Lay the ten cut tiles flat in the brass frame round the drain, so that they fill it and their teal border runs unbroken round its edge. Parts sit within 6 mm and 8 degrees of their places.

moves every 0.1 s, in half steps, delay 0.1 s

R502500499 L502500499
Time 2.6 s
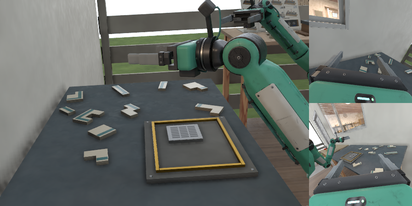C522 R575545567431508428428509569110e677606589 L495542428412507546547506588110e599606373

B500502504
B501506515
B503511530
B504516545
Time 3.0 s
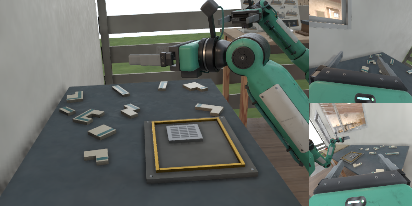C522 R570545562435508425425509566110e670606588 L496541419410507542543506590110e601606369

B505521557
B505525566
B505527571
B505527574
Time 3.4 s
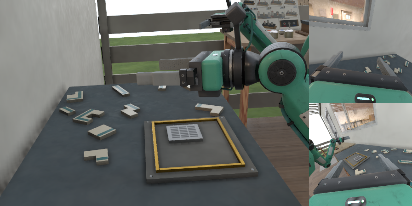C522 R547545536450508414414509551110e641606580 L501542382403508525525506597110e615606353

B505526572
B505525568
B504523561
B504518549
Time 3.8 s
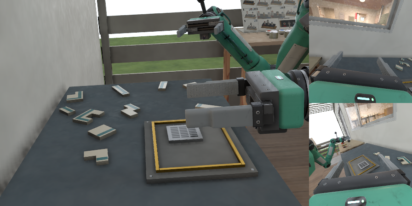C522 R531545508466508406407509534110e619606570 L514542348401508507508506600110e629606341

B503513536
B502508522
hold
hold
